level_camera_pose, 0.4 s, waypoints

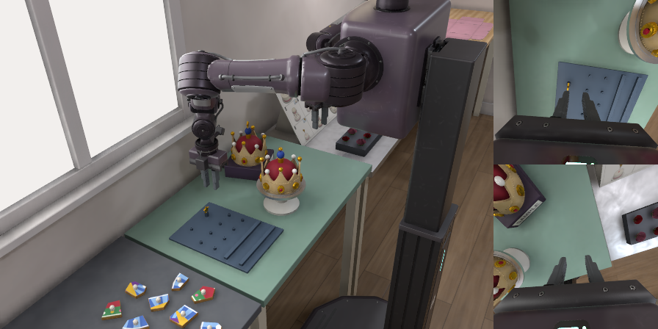R 218 784 1478, 0 100 0, 75 0 66, 36. L -153 834 1203, 0 100 -1, 87 -1 -49, 25. Base. Camera 966, -3 54 84, 100 5 0
R554696620500600500575500566036 L462709551500600499587499451025 B500500500

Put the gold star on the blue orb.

R555696620 L456724550500600500584500445025
